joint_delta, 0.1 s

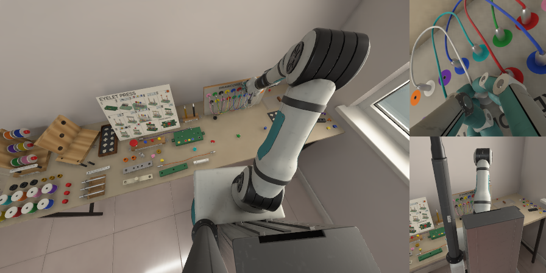R joints 21 27 109 56 21 -81, 672 -151 204, 57 11 -81, 80 15 58, 34, tips 0 28 100, 6 -5 144, 14 17 147, -19 16 147, -9 -6 145. Torso joints 709. Base. Camera 2 180 837, 48 -4 -87, -8 -100 0

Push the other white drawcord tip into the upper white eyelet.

R493513481486496522507t500500500i484508489m497515501r502502500l520508485 B500500500
